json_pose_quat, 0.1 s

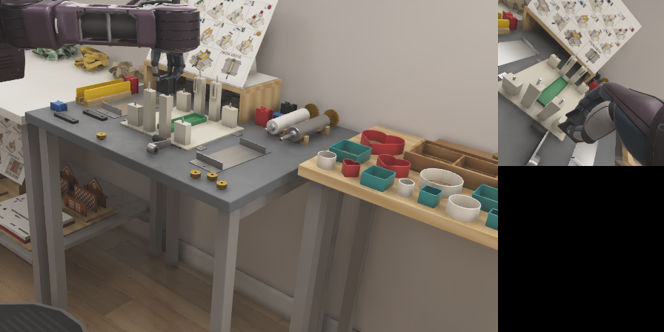R 432 -191 1013, 0 0 -100, 100 2 0, 24, tips 14 20 104, 18 56 105, 4 56 105, -10 55 103, -23 52 91. Base. Camera -587 -1210 1415, 74 53 -40, 61 -79 8
{"arm": {"position": [0.432, -0.191, 1.013], "rotation": [0.001, 0.700, 0.714, -0.001], "gripper": 0.024, "thumb": [0.014, 0.020, 0.104], "index": [0.018, 0.056, 0.105], "middle": [0.004, 0.056, 0.105], "ring": [-0.010, 0.055, 0.103], "little": [-0.023, 0.052, 0.091]}, "base": [0.000, 0.000, 0.000]}

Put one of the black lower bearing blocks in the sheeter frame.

{"arm": {"position": [0.455, -0.151, 1.048], "rotation": [0.001, 0.702, 0.712, 0.000], "gripper": 0.009, "thumb": [0.014, 0.038, 0.099], "index": [0.018, 0.047, 0.102], "middle": [0.004, 0.051, 0.103], "ring": [-0.010, 0.051, 0.102]}, "base": [0.000, 0.000, -0.001]}
